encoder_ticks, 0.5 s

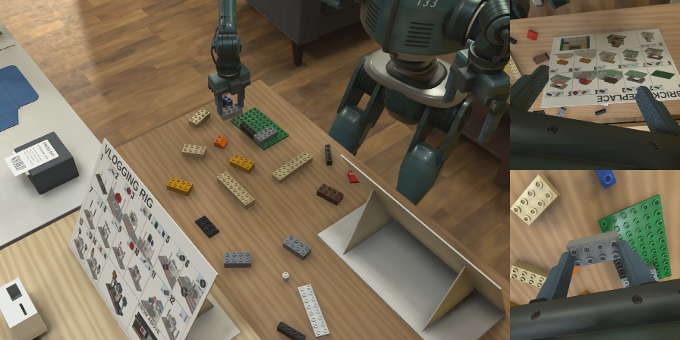R joints 76 78 -102 118 74 -68 -27, 348 -354 80, 1 0 -100, -94 34 -1, 57. L joints 125 65 -92 114 117 -111 24, 351 288 420, 0 0 -100, 50 87 0, 110. Torso joints 392. Base. Camera 1229 515 1144, -51 -45 -73, -66 75 0
2913,2936,883,3387,2892,1270,1742,57,3475,2787,1001,3344,3381,790,2319,110,392,0,0,2048

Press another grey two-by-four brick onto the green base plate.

2874,2964,861,3470,2825,1290,1701,47,3475,2787,1001,3344,3381,790,2320,110,392,0,0,2048
